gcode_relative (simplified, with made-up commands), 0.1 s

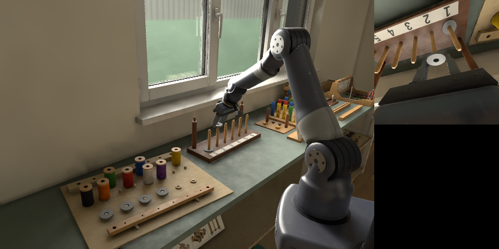R 515 -382 155, 40 -17 -90, 38 92 0, 45. Base. Camera 160 793 649, 37 -85 -38, -91 -40 1

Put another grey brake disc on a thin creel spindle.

G91 G1 X-0.1 Y0.0 Z-2.3 A0.0 B0.0 C0.0 S34.7
